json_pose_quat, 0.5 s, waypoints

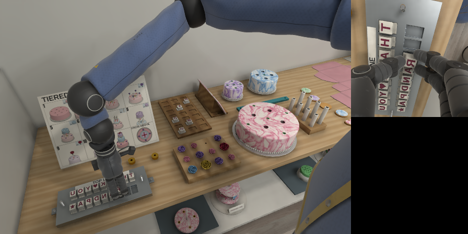R 668 47 907, -2 3 -100, -87 50 3, 14, tips 0 -18 176, 15 16 178, -15 20 178. Camera 244 271 1563, 46 -62 -64, -82 -57 -3
{"arm": {"position": [0.668, 0.047, 0.907], "rotation": [0.001, 0.502, -0.865, -0.015], "gripper": 0.014, "thumb": [0.000, -0.018, 0.176], "index": [0.015, 0.016, 0.178], "middle": [-0.015, 0.020, 0.178]}}

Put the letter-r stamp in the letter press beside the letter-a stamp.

{"arm": {"position": [0.667, 0.045, 0.905], "rotation": [-0.001, 0.524, -0.851, -0.017], "gripper": 0.000, "thumb": [0.000, -0.013, 0.175], "index": [0.015, 0.016, 0.177], "middle": [-0.015, 0.012, 0.176]}}
